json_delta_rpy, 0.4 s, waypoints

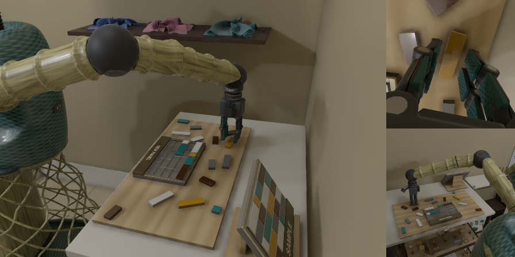R 832 60 50, -1 0 -100, 95 -32 -1, 36. Base. Camera 835 -987 617, -12 88 -46, 99 13 -2

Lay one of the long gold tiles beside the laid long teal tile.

{"arm": {"position": {"x": 1.3, "y": 0.0, "z": -13.2}, "rotation": {"roll": 0.0, "pitch": -0.1, "yaw": -0.4}}}
